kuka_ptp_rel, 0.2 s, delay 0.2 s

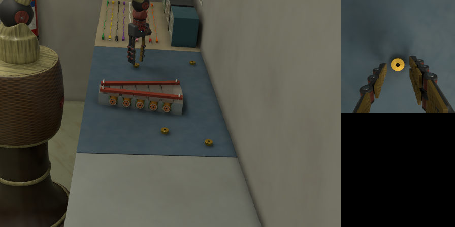R joints -39 23 34 86 1 36 -92, 475 369 49, -1 0 -100, -75 -66 1, 45. Torso joints 279. Base. Camera 641 -1599 935, 1 86 -51, 99 4 10

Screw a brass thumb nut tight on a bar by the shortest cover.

PTP_REL {A1 -0.02, A2 0.22, A3 0.35, A4 0.02, A5 -0.12, A6 -0.81, A7 0.11}
